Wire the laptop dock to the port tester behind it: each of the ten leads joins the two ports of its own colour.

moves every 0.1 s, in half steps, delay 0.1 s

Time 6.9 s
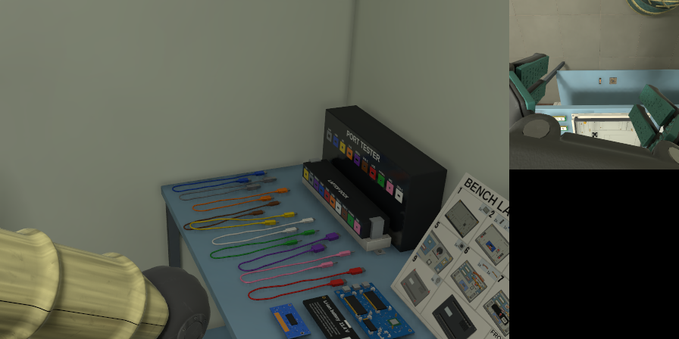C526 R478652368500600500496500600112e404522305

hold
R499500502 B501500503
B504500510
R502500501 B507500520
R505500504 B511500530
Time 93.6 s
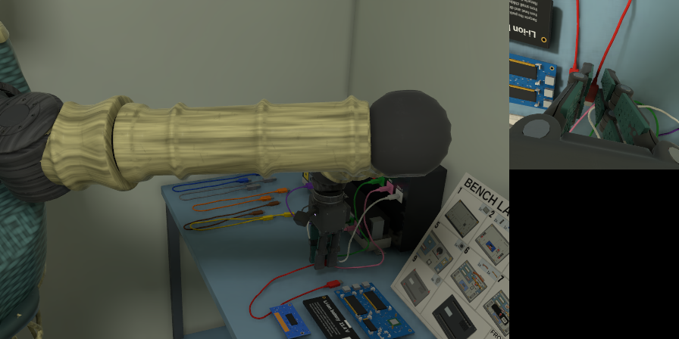C526 R542695539500600499470500595015e548576436

R496462580
R493484611
R492496625500498500500
R490498628
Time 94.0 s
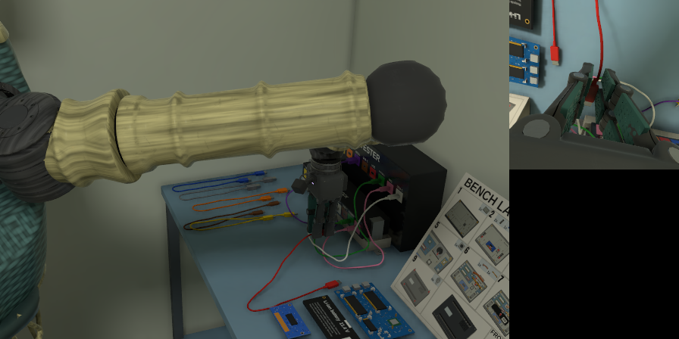C526 R541685555499600498470501595015e549569451

R490498628503498500500e491498627
R492498630e486506620
R492500630503498500500
R492498630
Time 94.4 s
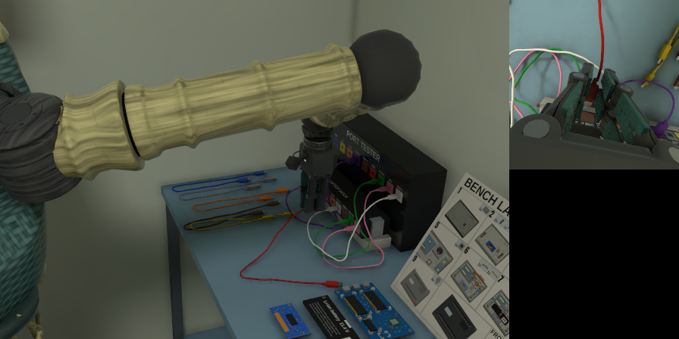C526 R539685583499600498469501595015e547568480

R493500621501498498500
R494506606
R497518576
R502534537
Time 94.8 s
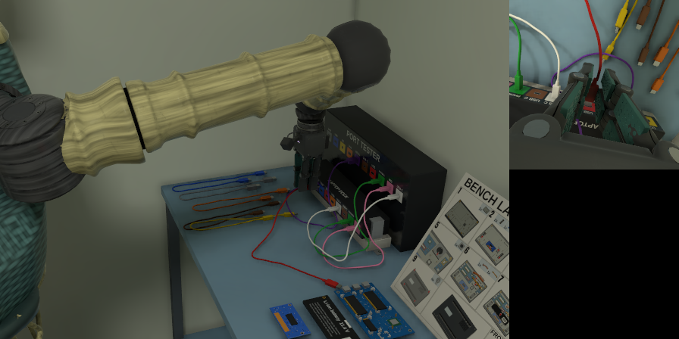C526 R538686609499600498467501594015e541571504

R514536501
R531522479
R531516476
R517522485
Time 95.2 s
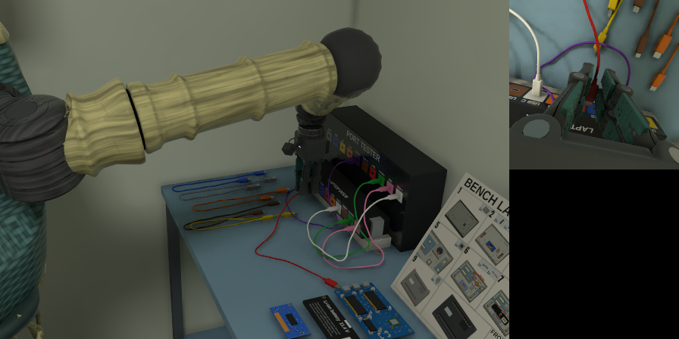C526 R540692612499600499467501595015e540575508

R504520498
hold
R500500500
R500498497
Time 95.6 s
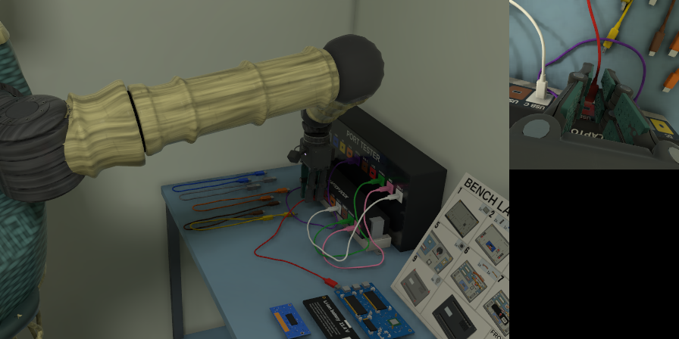C526 R543696611499600499467501595015e540578507

hold
hold
R505500504
R509500504
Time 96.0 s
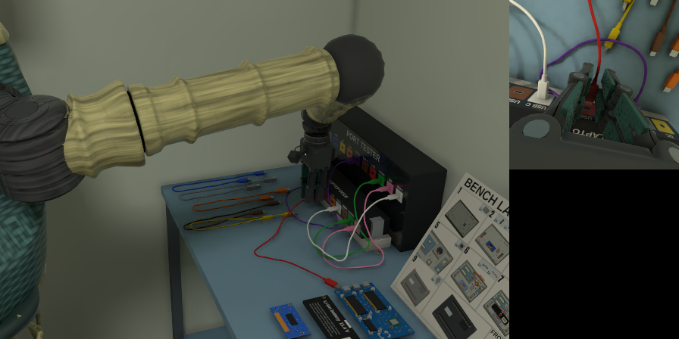C526 R543696610499600499467501595015e540577507

R514500505
R517500508
R517500508501500498500
R520500507
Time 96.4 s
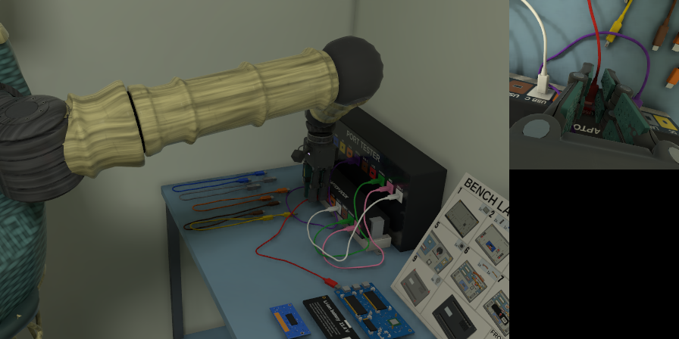C526 R545695611499600499467501594015e540579508

R518500506
R515500507
R511500506
R505500504
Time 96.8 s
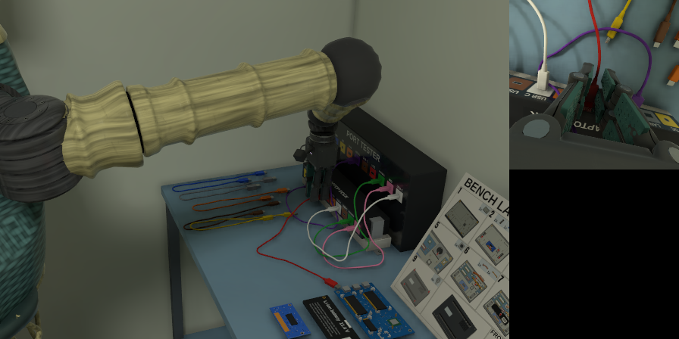C526 R546695612498600499467501594015e540579508

R502500501
R500500500
hold
hold
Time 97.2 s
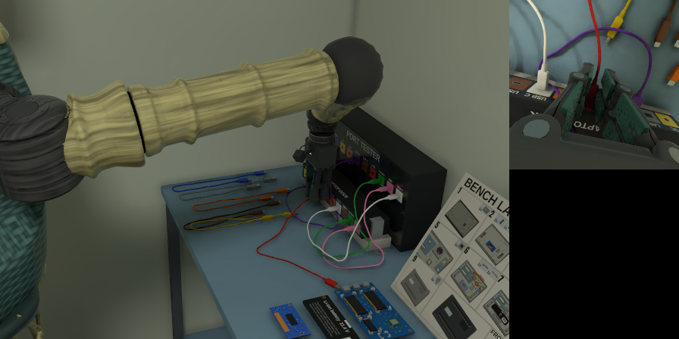C526 R546696612499600499467500594015e540579508

R500500500500500500510
R500500500500500500505
hold
hold
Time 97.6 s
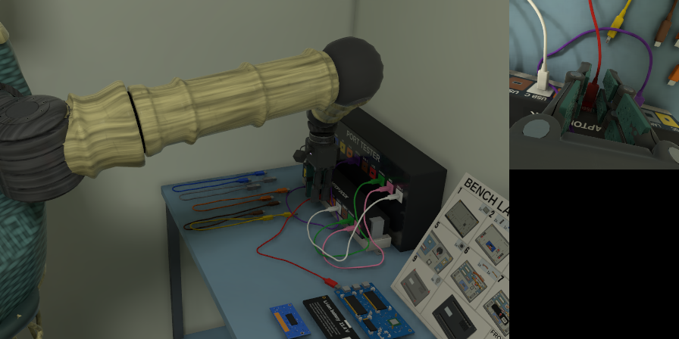C526 R546696612499600499467500594020e540579508

R497492500
R497478500
R500454500
R500428500
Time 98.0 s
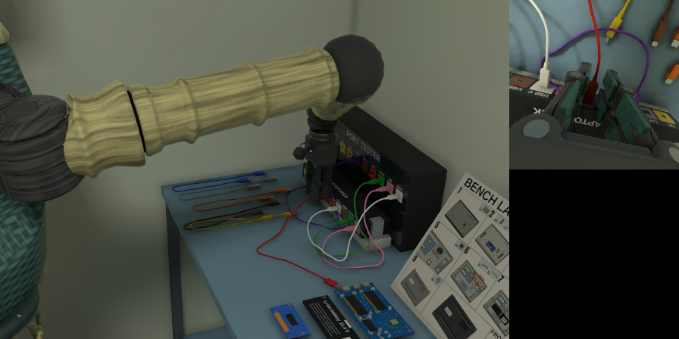C526 R546693612499600499467500594020e540578507

R500410493
R500408480
R506426456
R512456426
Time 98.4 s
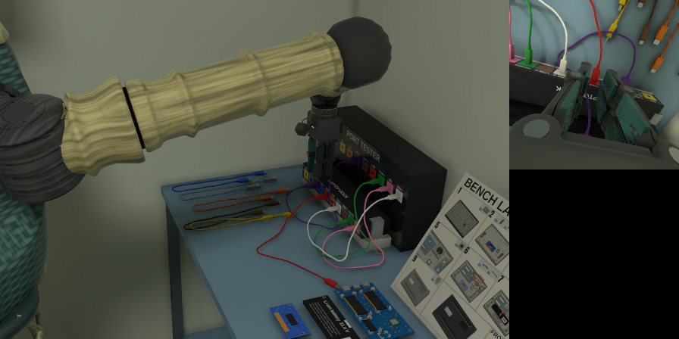C526 R547674609500600500467500594020e541569501

R516482397
R517494382
R518500378
R518502378
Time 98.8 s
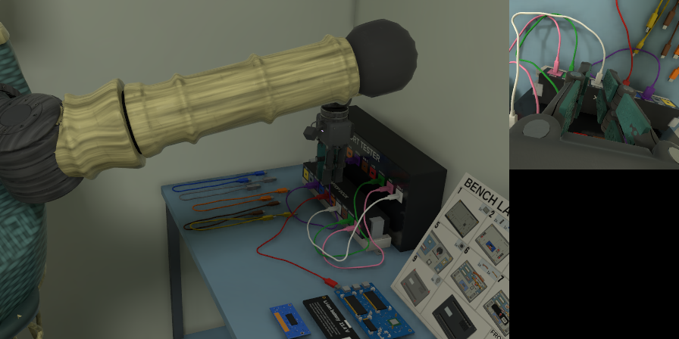C526 R550670586500600500467500594020e546564480

R518500378
R518500378
R518502378
R516502377
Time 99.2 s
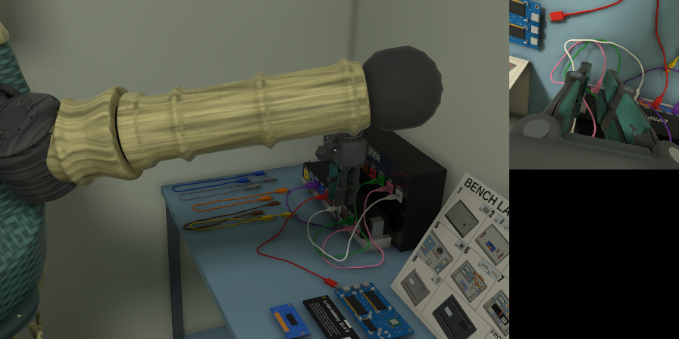C526 R554671560499600500467500594020e548567452

R516508387
R514520400
R509528429
R505530464
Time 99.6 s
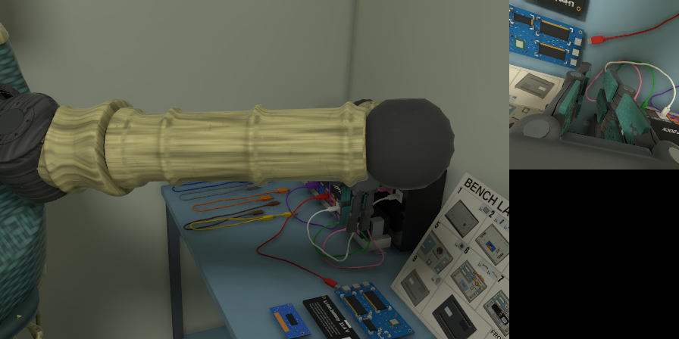C526 R557674537499600500467499594020e545575426

R503522490
hold
hold
R496498499
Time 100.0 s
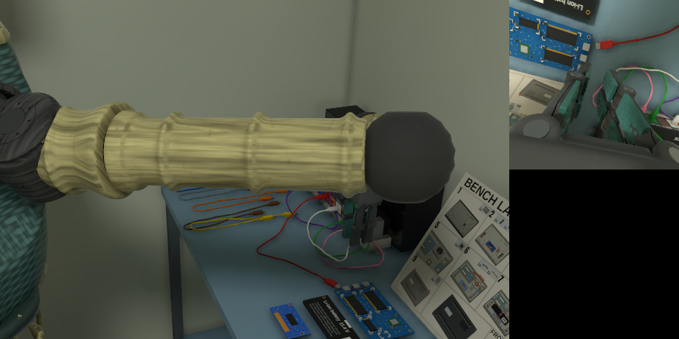C526 R558677534499600500467500594020e545578422

hold
hold
R496500502500510500506
R489498504500522500500
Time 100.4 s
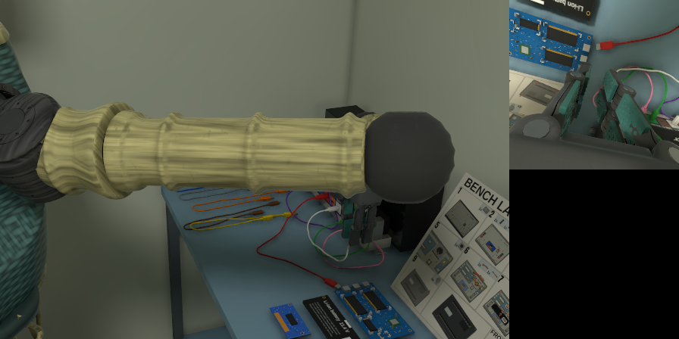C526 R558678534499600499468500595020e545578422

R479498504500540500500
R474498505500560500500
R467500507500576500500
R463500509500586500500
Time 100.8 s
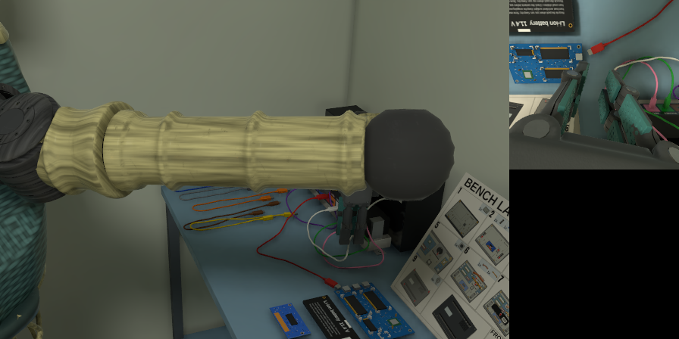C526 R553677535499600500504500600026e545577423

R463502509498588499500
R464508508498584499500e504502508
R470530507500566500500e505506516
R482556504502544501500e507506528
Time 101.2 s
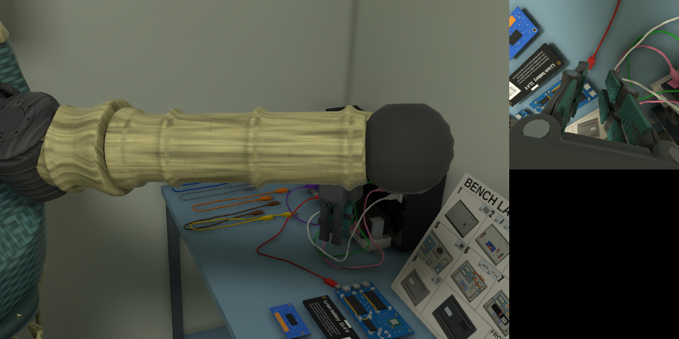C526 R545679536500600499562501579026e545576425

R490582503500524500500e509510537
R496598502e512516544
R499588502
R497568500
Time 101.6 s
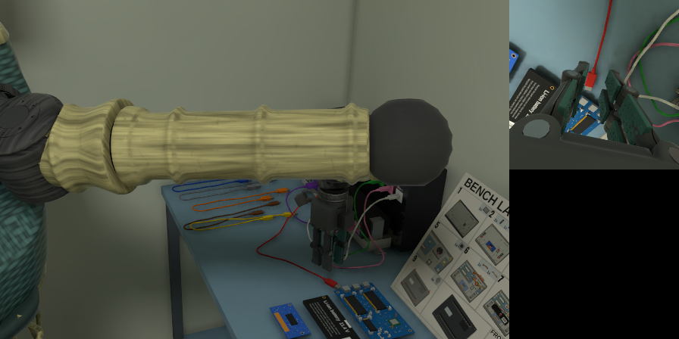C526 R544698537500600498573501568026e548578433

R498546499
R498528499
R497512500502500501500
hold
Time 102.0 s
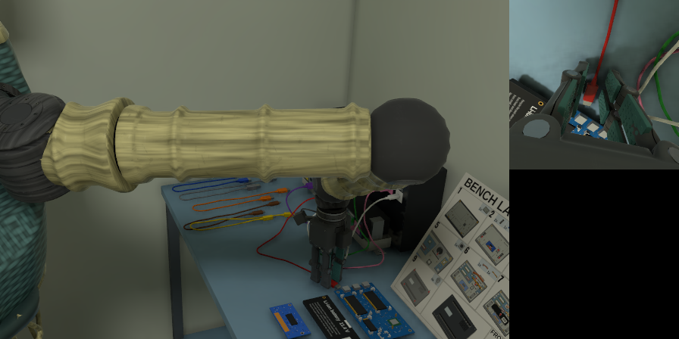C526 R544707537500600499573501569026e549580439

hold
hold
hold
R500500500500500500474
hold
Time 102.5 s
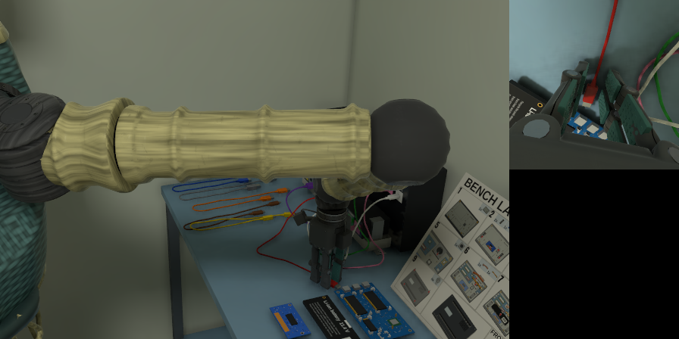C526 R544707537499600499573501568026e549581439

hold
hold
hold
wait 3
R499484502
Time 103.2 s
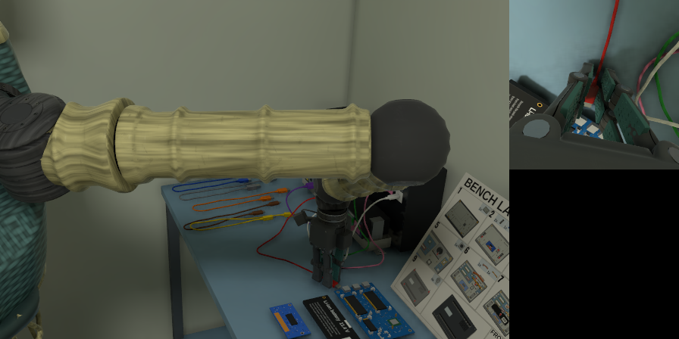C526 R544707537499600499573501568015e549581439

R499466502
R497440500
R497416500
R503394510498494499500
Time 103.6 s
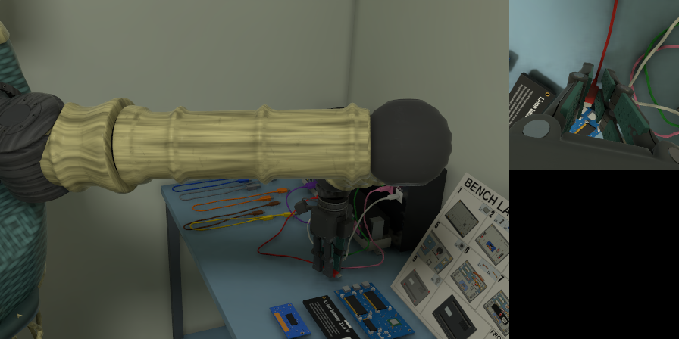C526 R544698537499600500573501568015e548579435

R506388522498488499500
R513400545498476499500e499470514
R521418569500464500500
R526448585499454502500
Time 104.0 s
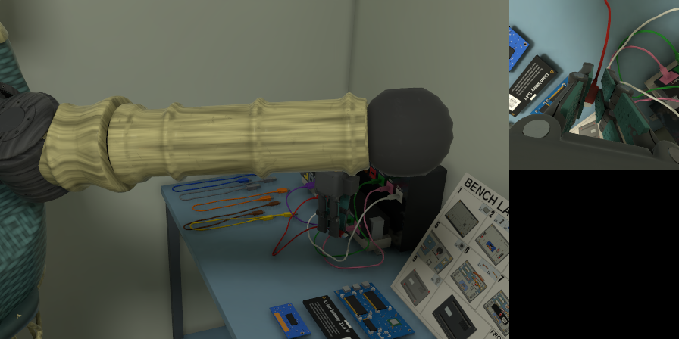C526 R546675544500600500563500578015e547574432

R528472595498448499500
R529486600501446498500
R529492600501446498500
R530494599501446498500
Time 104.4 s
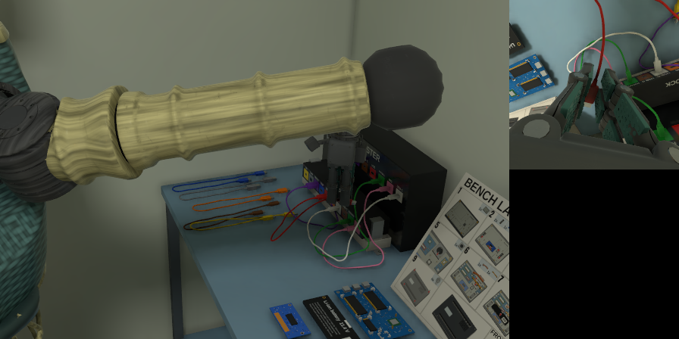C526 R553670564499600499529501596015e548566452

R531494601501446498500
R529492600503446500500
R531494597503448500500
R537506584501456498500
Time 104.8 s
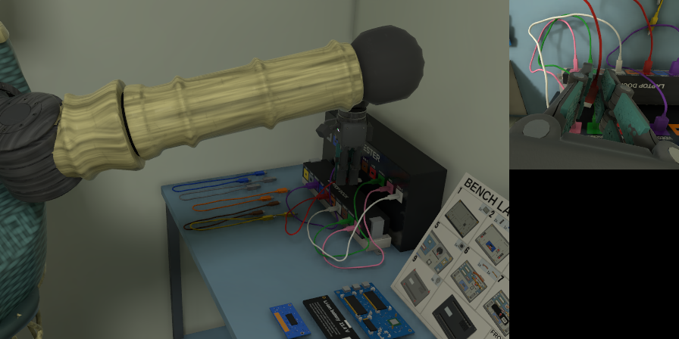C526 R559668586499600499488501599015e547565474

R539518568501466498500
R534524541501480498500
R525520519
R513512503
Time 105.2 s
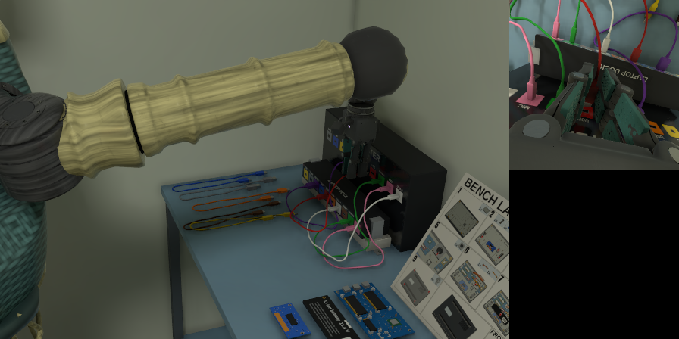C526 R567672599499600499467501594015e545570489

hold
hold
hold
R506500502
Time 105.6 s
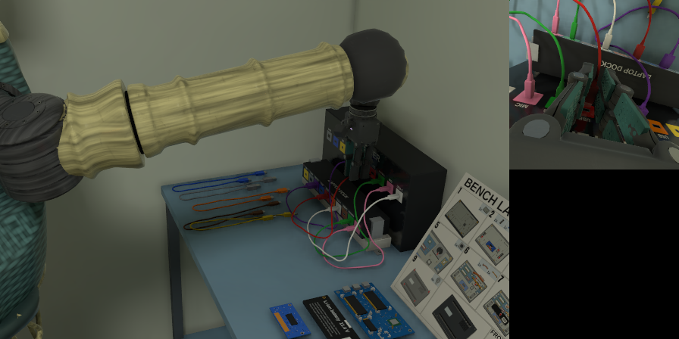C526 R568673599500600499467500595015e545571490

R512500504
R515500507
R515498507
R517498508
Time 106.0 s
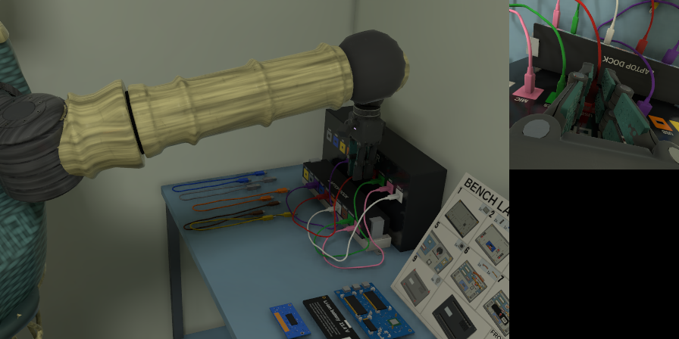C526 R571673599499600499468500595015e545571491

R520500507
R520500507
hold
R509500504
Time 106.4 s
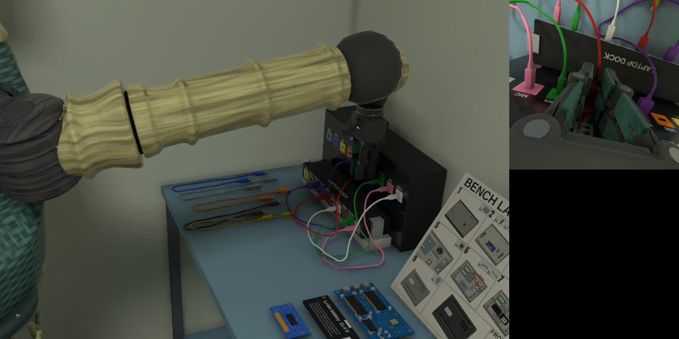C526 R572673600498600499467501595015e545572493

R504500501
R500500500
R498500499
hold
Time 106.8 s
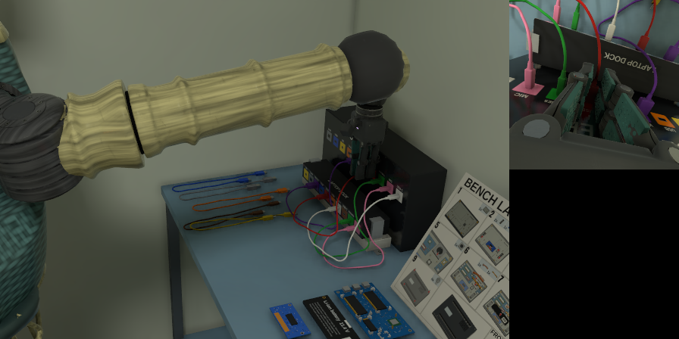C526 R572673600499600499468500595015e545572492

R497498500
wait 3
R498498499500500500510
hold
hold
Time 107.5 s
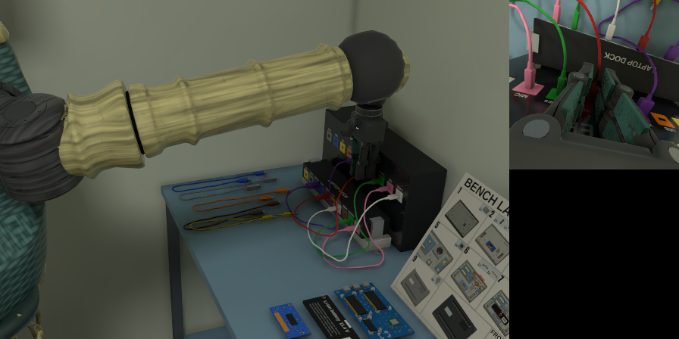C526 R572673600499600499467500595015e545572492

hold
R497498500
R499488502
R499474502
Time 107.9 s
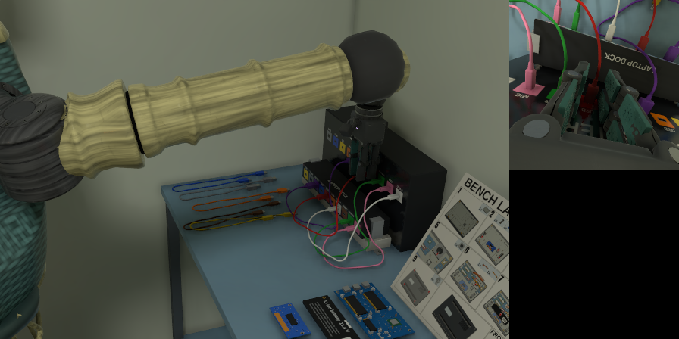C526 R572673600499600499467500595025e545572492

R492458504
R484454508
R463472519
R437494533
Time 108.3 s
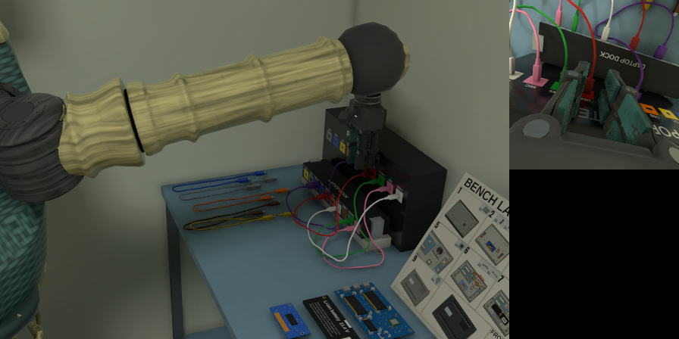C526 R570665601499600500468500595025e544568491

R414510543
R401512550
R391512553
R390512552
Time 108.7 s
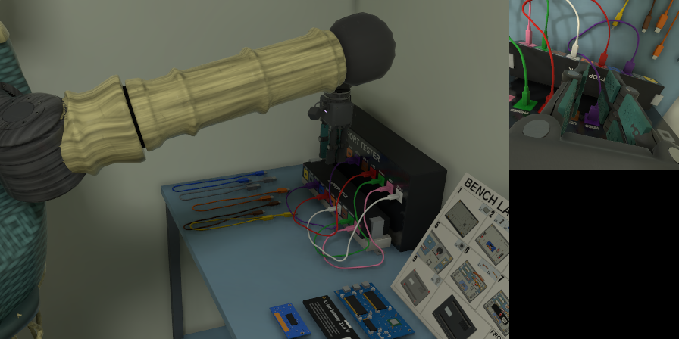C526 R551667611500600499467500595025e542566498

R393516551
R396518551
R410524545
R428532535
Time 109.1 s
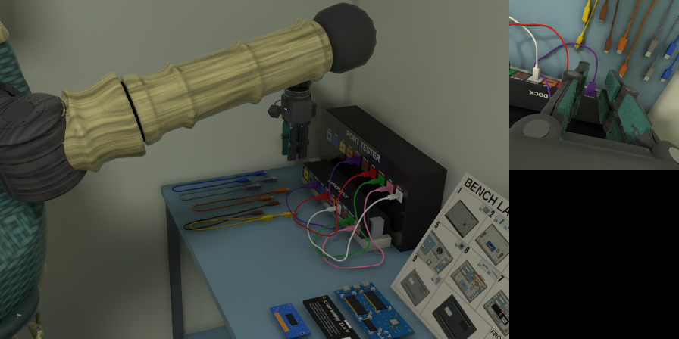C526 R528670622500600499468501595025e537565511

R457534520
R484528508
R497516500
hold
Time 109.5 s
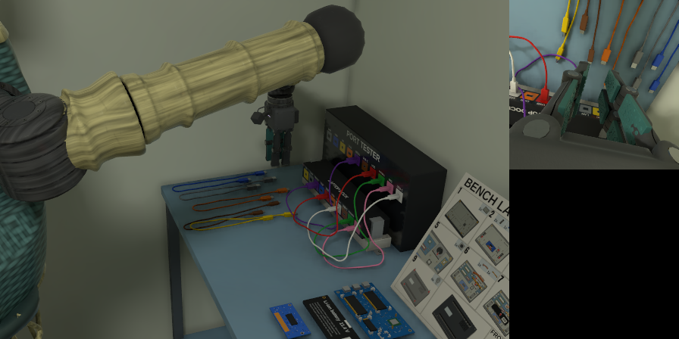C526 R520677626500600499468501595025e533568519

hold
hold
R489504501500500500497
R476514505
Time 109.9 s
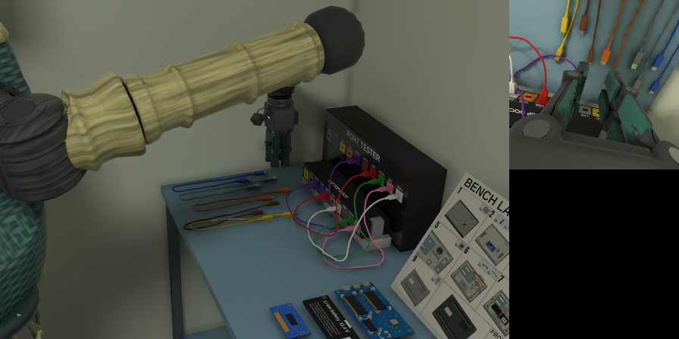C526 R520677626500600499468500595025e534568519

R457534507
R447554507
R457578507
R475594506
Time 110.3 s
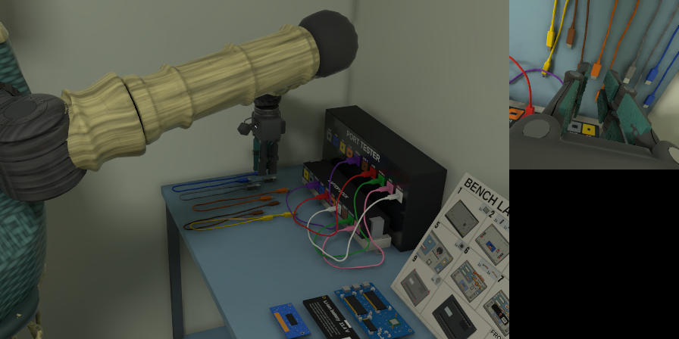C526 R511686628500600499467501595022e532571523

R490588500
R497568500
R500546500
R498528499
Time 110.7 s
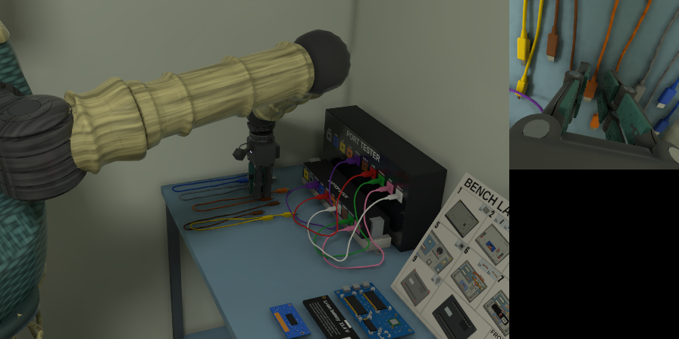C526 R509704628500600499467501595022e530581529

R498514499
hold
hold
hold
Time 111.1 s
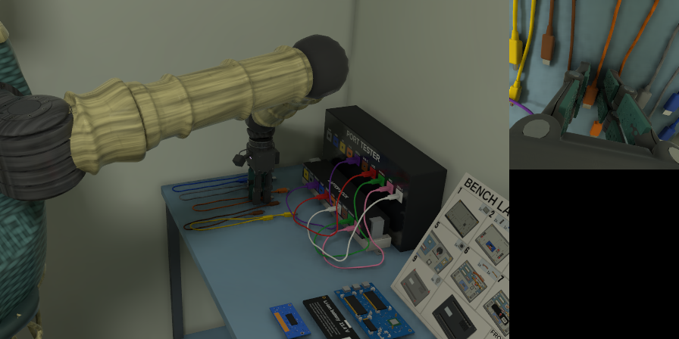C526 R509707628500600499468501595022e529584530

R499498502500500500478
hold
hold
hold
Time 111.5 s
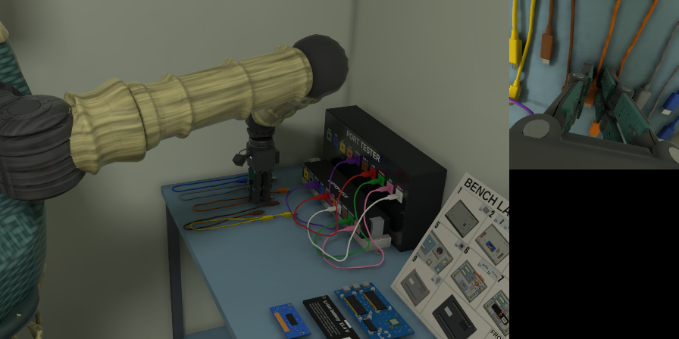C526 R509707628500600499468501595015e529584530

R498492499
R498480499
R500458500
R501432498
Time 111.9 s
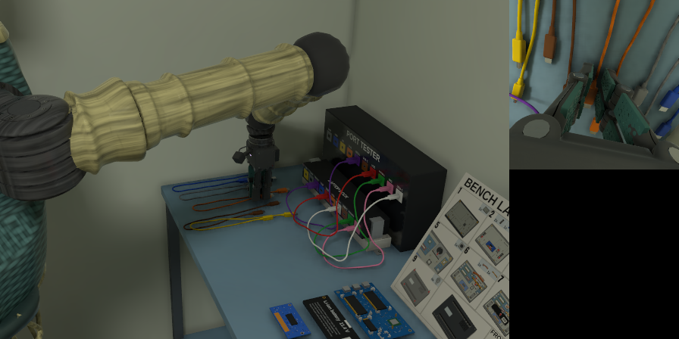C526 R509704628500600499467501595015e530582529

R513422490
R527434475
R548456456
R571482436
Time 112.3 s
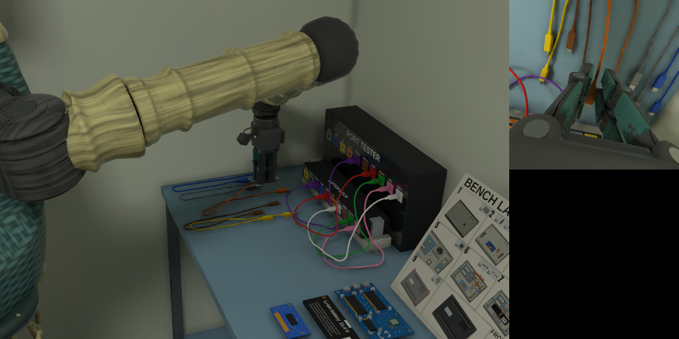C526 R513689624500600500468500595015e532574523

R587496426
R589500420
R580502428
R566510440
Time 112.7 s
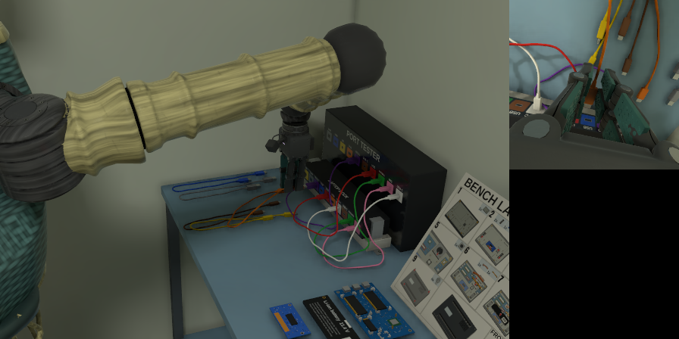C526 R531688608499600500468500595015e540572506

R548522461498498499500
R532536484
R524536501
R523522510
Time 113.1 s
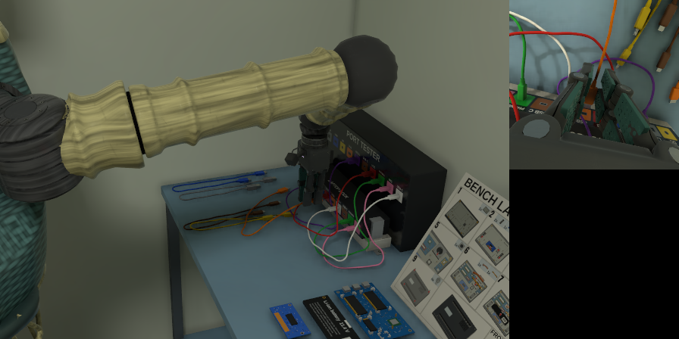C526 R541694601499600499467501594015e544575498

R517508508
R508500503
hold
hold
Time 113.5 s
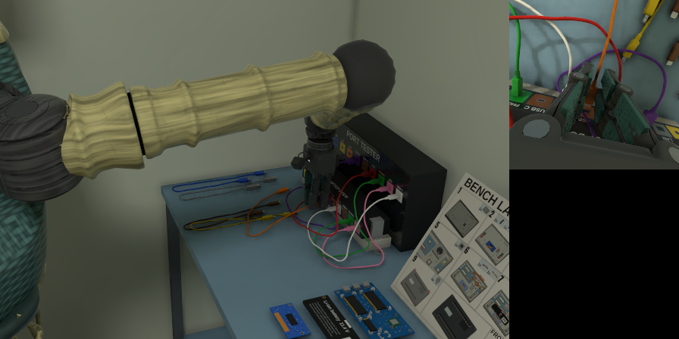C526 R544696602500600499467501594015e543578499

R500500500
R504500501
R508500503
R512500504
R515500507
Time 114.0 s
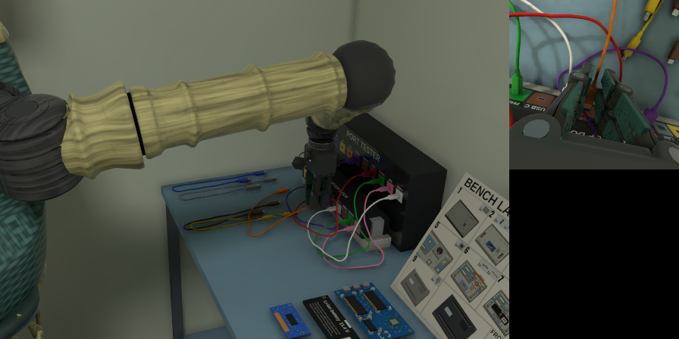C526 R545696602500600499467501594015e543578499

R518500506
R521500509
R523500510
R521500509
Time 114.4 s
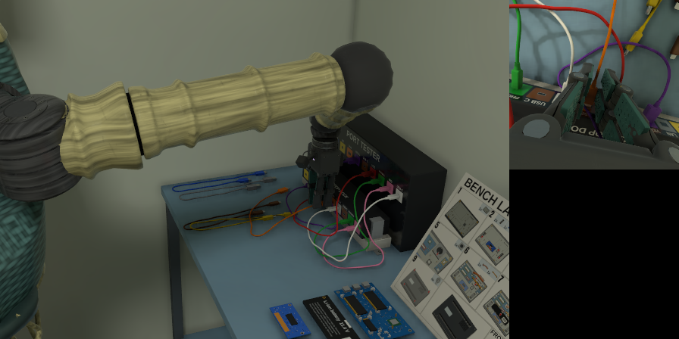C526 R547696603499600498467501594015e543579500

R514502505
R508502503
R503502502
R500502500
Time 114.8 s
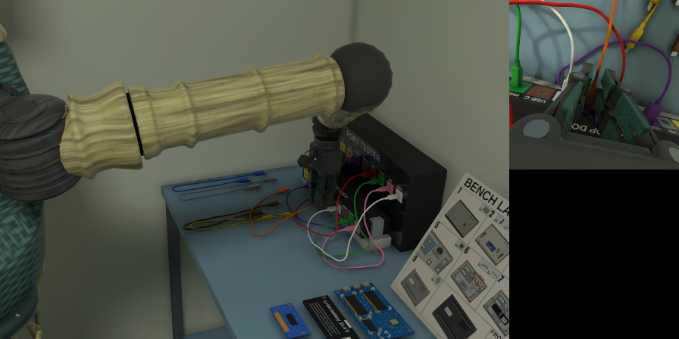C526 R548696603498600498467501594015e543579500

R500500500
R500500500
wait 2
R500500500500500500510
R500500500500500500506
